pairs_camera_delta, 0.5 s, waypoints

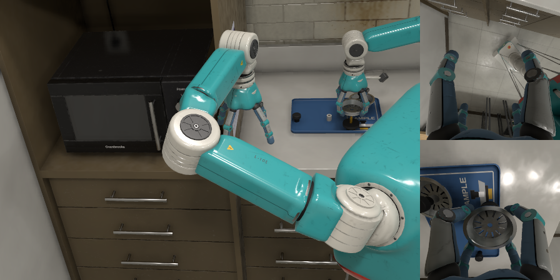R 440 -100 1814, 10 82 57, -82 40 -42, 70, tips 0 -44 123, 40 0 123, 0 40 123, -40 0 123. L 82 -24 1371, 9 82 57, 64 -49 59, 126, tips 0 73 123, 73 0 123, 0 -73 123, -73 0 123. Base. Camera 1073, -9 -82 -57

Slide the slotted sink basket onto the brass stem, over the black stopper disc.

R: position x=+2 y=+21 z=+15 rotation rx=+0.4 ry=-0.2 rz=+0.1 grip=-15 thumb thumb_x=+0 thumb_y=+3 thumb_z=+0 index index_x=-5 index_y=+0 index_z=-1 middle middle_x=+0 middle_y=-5 middle_z=-1 ring ring_x=+5 ring_y=+0 ring_z=-1 | L: position x=+0 y=+1 z=+0 rotation rx=-0.1 ry=+0.0 rz=+0.0 | base forward=+0 left=+0 turn_left=+0.0
